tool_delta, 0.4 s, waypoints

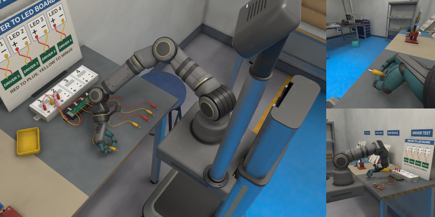R -118 1097 659, 57 75 -34, -52 0 -86, 2, tips 15 27 90, 15 48 92, 5 37 57. Base. Camera 1117, 6 78 62, 100 -7 0

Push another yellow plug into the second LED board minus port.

R505430423502451491498t500504499i501497498m500501499 B500500500
